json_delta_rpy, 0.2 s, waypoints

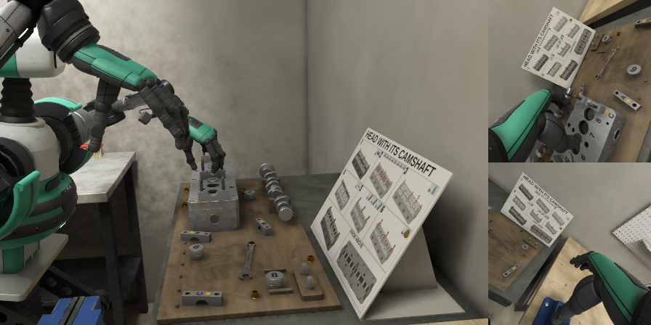R 350 -317 1214, 1 0 -100, 100 1 1, 96, tips 15 -12 123, 21 106 124, 4 106 125, -13 107 122, -28 104 102. L 416 229 1025, 10 18 -98, -88 47 0, 47, tips 15 -15 124, 24 -78 125, 7 -77 125, -10 -40 64, -22 -39 57. Base. Camera 465 -941 1341, 5 97 -26, 100 -6 -5

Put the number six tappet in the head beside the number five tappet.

{"right": {"thumb": {"thumb_x": 0.0, "thumb_y": 0.1, "thumb_z": 0.0}}, "left": {"position": {"x": -6.2, "y": -54.2, "z": 4.5}, "rotation": {"roll": -3.2, "pitch": 1.8, "yaw": -8.8}, "thumb": {"thumb_x": -0.2, "thumb_y": -0.1, "thumb_z": 0.0}, "index": {"index_x": -0.4, "index_y": 0.2, "index_z": 0.0}, "middle": {"middle_x": 0.0, "middle_y": 0.2, "middle_z": -0.1}, "ring": {"ring_x": 0.0, "ring_y": 0.0, "ring_z": 2.0}, "little": {"little_x": 0.3, "little_y": -0.1, "little_z": 0.9}}, "base": {"forward": 0.2, "left": 0.0, "turn_left": 0.0}}
